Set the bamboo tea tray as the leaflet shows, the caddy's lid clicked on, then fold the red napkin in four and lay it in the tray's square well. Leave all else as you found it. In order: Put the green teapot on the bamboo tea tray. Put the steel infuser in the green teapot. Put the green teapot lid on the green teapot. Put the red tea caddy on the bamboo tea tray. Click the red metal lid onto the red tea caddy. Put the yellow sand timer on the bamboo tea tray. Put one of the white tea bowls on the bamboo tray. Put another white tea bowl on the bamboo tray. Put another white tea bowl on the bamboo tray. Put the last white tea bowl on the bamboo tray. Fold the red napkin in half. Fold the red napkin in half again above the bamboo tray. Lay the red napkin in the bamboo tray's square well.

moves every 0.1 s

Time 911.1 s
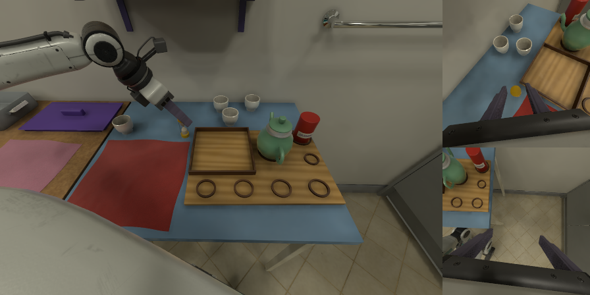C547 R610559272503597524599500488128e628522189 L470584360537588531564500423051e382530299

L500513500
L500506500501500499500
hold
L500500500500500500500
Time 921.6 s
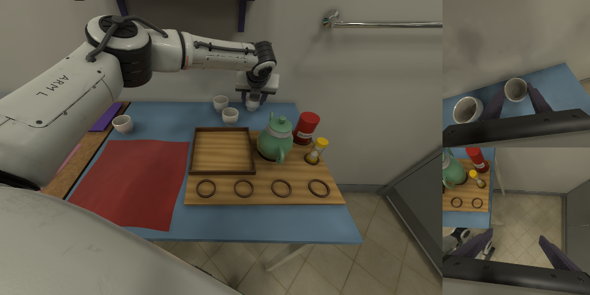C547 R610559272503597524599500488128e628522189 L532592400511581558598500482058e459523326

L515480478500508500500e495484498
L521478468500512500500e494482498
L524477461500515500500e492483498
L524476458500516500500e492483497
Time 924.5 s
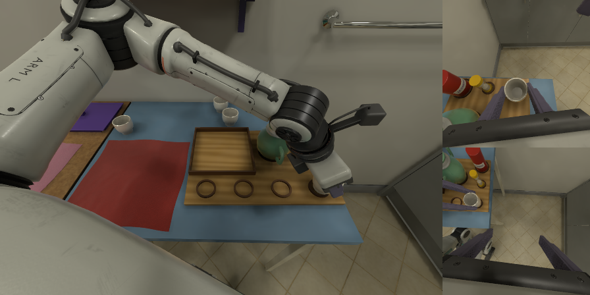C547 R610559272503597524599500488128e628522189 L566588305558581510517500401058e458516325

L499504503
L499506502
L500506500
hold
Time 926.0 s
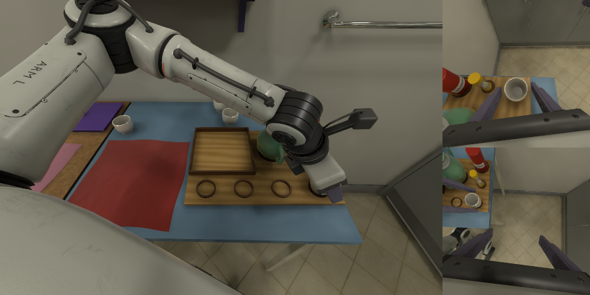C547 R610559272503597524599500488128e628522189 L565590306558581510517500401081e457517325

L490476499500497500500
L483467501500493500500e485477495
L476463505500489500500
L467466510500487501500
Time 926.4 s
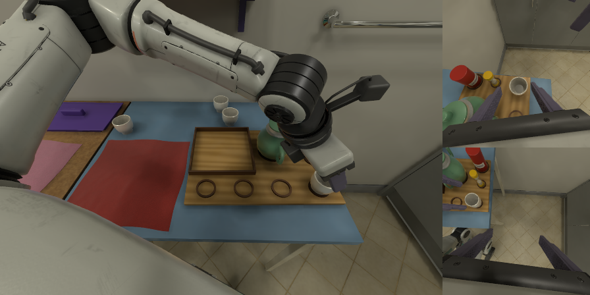C547 R610559272503597524599500488128e628522189 L556574307557580517529500404081e447506323

L461474515500486501500
L457484521500485500500e463489495
L456494526500484500500e462495495
L457501530500484501500e464501496
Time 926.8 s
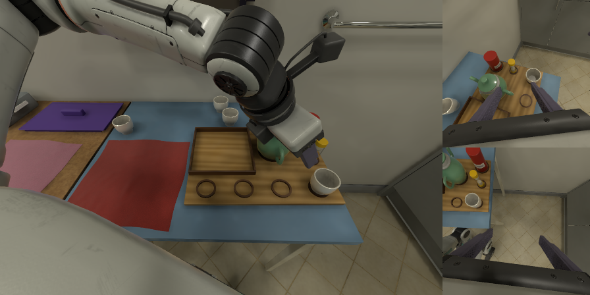C547 R610559272503597524599500488128e628522189 L537568317551580530551500414081e430504321

L460507534500484501500e468505496
L463511536500483500500
L466513538500483501500
L469514540500484501500
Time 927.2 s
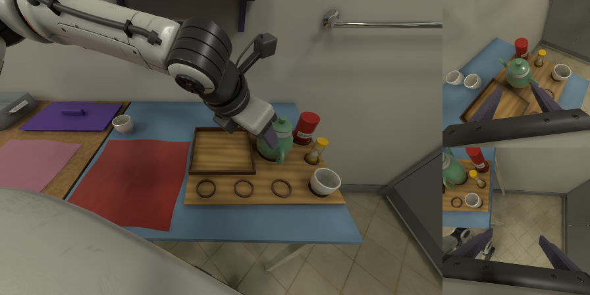C547 R610559272503597524599500488128e628522189 L521573334542581542571500429081e418509320

L472515543500484500500
L475515544500484500500e490508499
L479513546500484501500
L483511547501485501500
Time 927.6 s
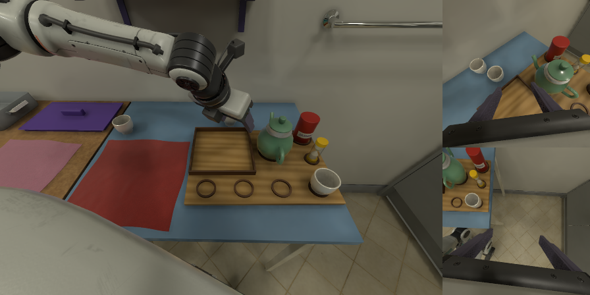C547 R610559272503597524599500488128e628522189 L511579351532581549584499446081e415512320

L485510548501486500500
L488508549500486500500
L491505550500487500500e514504506
L493502550501488500500e516502506
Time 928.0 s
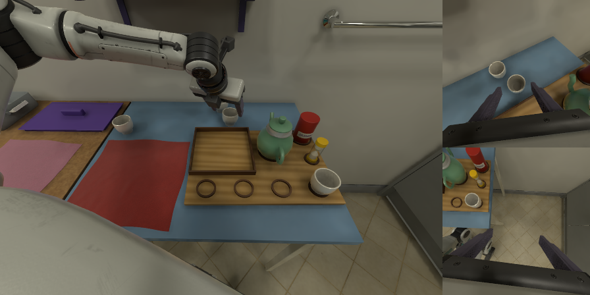C547 R610559272503597524599500488128e628522189 L505582373521581555594500465081e419515322

L494501549501489500500e517502506
L494499548500491500500e519503506
L493499541500493500500e514503504
L492500529501495500500
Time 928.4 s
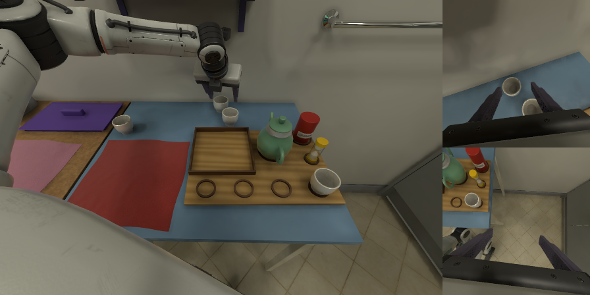C547 R610559272503597524599500488128e628522189 L502583394512581557598500479081e426516325

L494500516501497500500
L498500506
hold
hold
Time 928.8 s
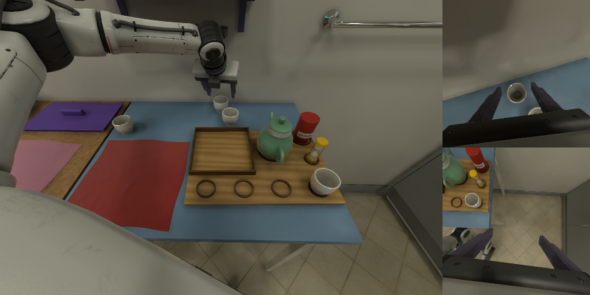C547 R610559272503597524599500488128e628522189 L500583398510581558598500482081e427517325

hold
L500500500
L500503500
L500509500
L500516500
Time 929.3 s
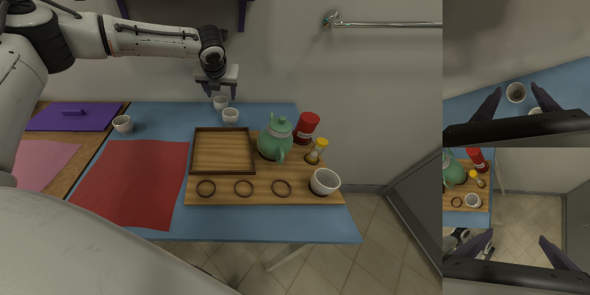C547 R610559272503597524599500488128e628522189 L500586398510581558598500482081e427518325

L500520500
L500520500
L500516500
L500510500
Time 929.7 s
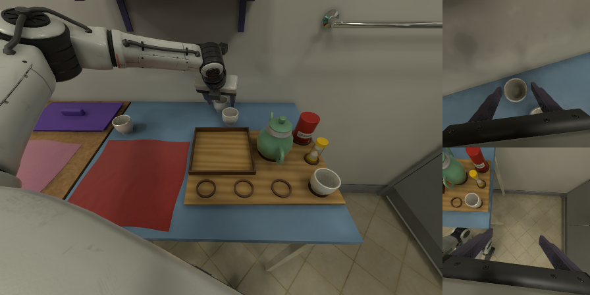C547 R610559272503597524599500488128e628522189 L500594398510581558598500482081e428522326

hold
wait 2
L500500500500500500469
hold
hold
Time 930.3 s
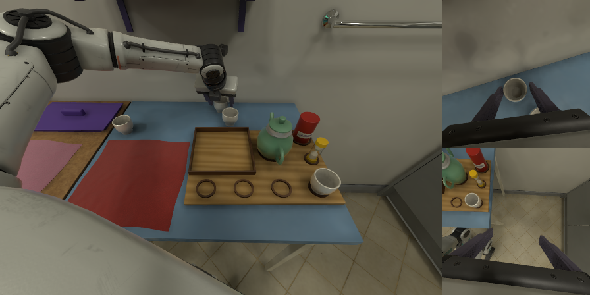C547 R610559272503597524599500488128e628522189 L500594398510581558598500482062e428522326

hold
hold
hold
L500496500
L499490499500499500490
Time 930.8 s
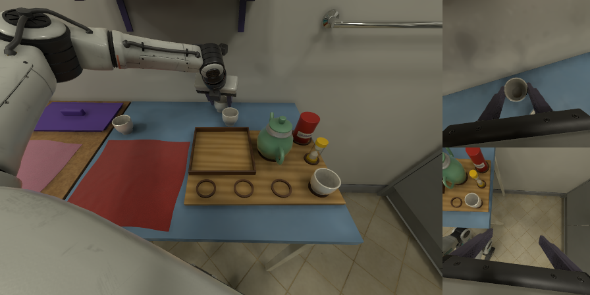C547 R610559272503597524599500488128e628522189 L500593398510581558598500482057e428522326

L496482493500498500500e494488496
L489476483500497500500e485484493
L484474473500496500500e478485491
L482476463500495500500e477486490
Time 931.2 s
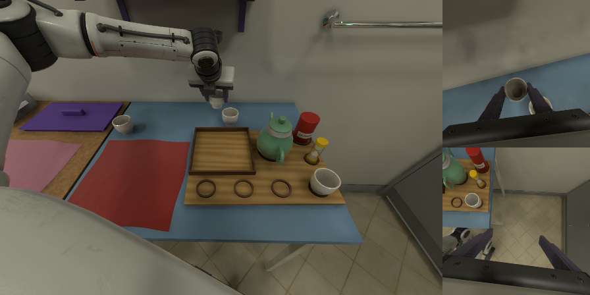C547 R610559272503597524599500488128e628522189 L494581387507580559599500488057e419515322

L484480456499494500500e479486489
L487484452499494500500
L492487450499494501500
L497489449499494501500
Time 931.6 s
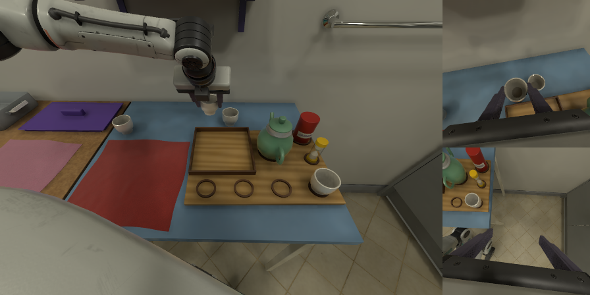C547 R610559272503597524599500488128e628522189 L490575368503581559600500496057e414511319

L503492449500494501500e509486499
L508494449500495500500e518483500
L513495450499495500500
L518497451499495501500
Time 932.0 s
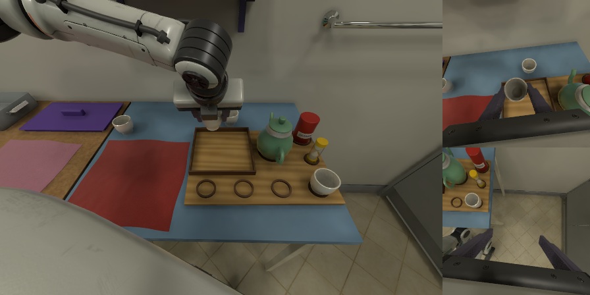C547 R610559272503597524599500488128e628522189 L496573343497581559600500505057e426503320

L523499453499495501500
L527500455499495500500
L531502458500496500500e555488497
L534504462500497500500e557490493
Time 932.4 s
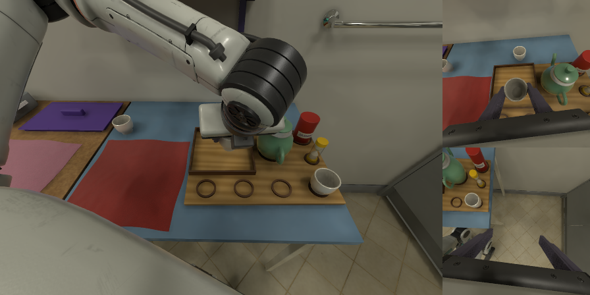C547 R610559272503597524599500488128e628522189 L507573326493580559599500511057e444499320

L537505465499497500500e556496491
L540507468499497499500e556501488
L542510472500498499500
L543513475500499499500
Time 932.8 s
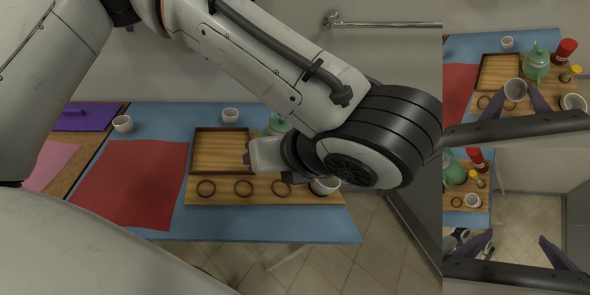C547 R610559272503597524599500488128e628522189 L525577312491581558599500515057e469499315

L540518480500499499500
L535522487
L524522493500500500500
L511519498
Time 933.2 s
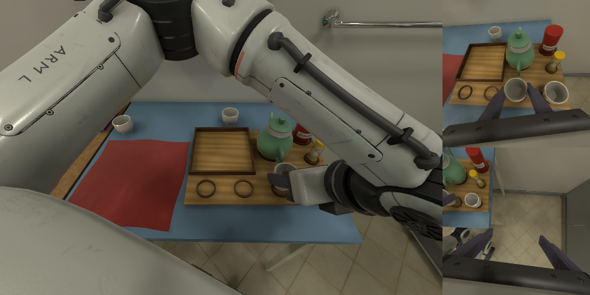C547 R610559272503597524599500488128e628522189 L538586307489581558599501517057e486506308

L503513500500500499500
hold
L500501500
hold
hold
